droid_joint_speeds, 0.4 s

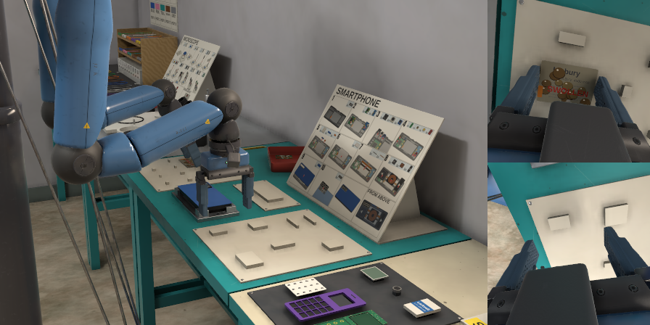R joints -5 -16 125 0 -109 -85, 329 -196 68, 0 0 -100, 100 0 0, 94. L joints 21 -10 107 8 -76 -21, 440 319 17, 39 0 -92, 0 -100 0, 78. Torso joints 702. Base. Camera -170 -1396 585, 39 87 -31, 91 -41 0

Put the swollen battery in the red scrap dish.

[0.00, 0.00, 0.00, 0.00, 0.00, 0.00, 0.00, 0.00, 0.01, 0.08, 0.01, -0.09, -0.02, 0.19, 0.000, 0.000, 0.000, 0.000]
